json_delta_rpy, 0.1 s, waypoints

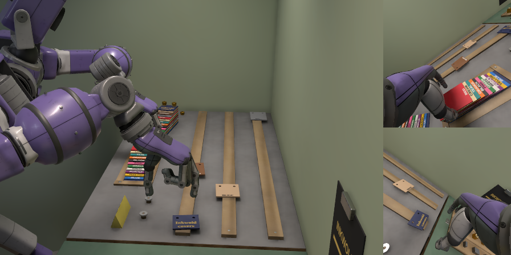R 413 -405 123, 0 0 -100, 96 -28 0, 49, tips 15 3 125, 15 90 125, 6 44 74, -10 40 66. L 406 31 70, 0 -1 -100, -96 28 -1, 41, tips 15 -8 124, 15 -83 125, 6 -45 63, -10 -43 55. Base. Camera 286 -1202 558, 19 92 -35, 98 -21 0

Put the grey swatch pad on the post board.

{"right": {"position": {"x": 0.4, "y": 0.5, "z": -0.3}, "thumb": {"thumb_x": 0.1, "thumb_y": -0.7, "thumb_z": 0.0}, "index": {"index_x": 0.1, "index_y": -0.2, "index_z": -0.1}, "middle": {"middle_x": 0.0, "middle_y": -0.7, "middle_z": -0.9}, "ring": {"ring_x": 0.0, "ring_y": 0.0, "ring_z": -0.1}}, "left": {"position": {"x": 4.9, "y": 15.8, "z": 30.1}, "rotation": {"roll": 0.2, "pitch": -0.6, "yaw": -0.2}, "grip": 0.52, "thumb": {"thumb_x": 0.0, "thumb_y": 5.4, "thumb_z": 0.0}, "index": {"index_x": 0.1, "index_y": -7.4, "index_z": 0.0}, "middle": {"middle_x": 0.0, "middle_y": 1.6, "middle_z": 7.8}, "ring": {"ring_x": 0.0, "ring_y": 2.7, "ring_z": 7.3}}, "base": {"forward": -0.3, "left": 0.2, "turn_left": 0.1}}
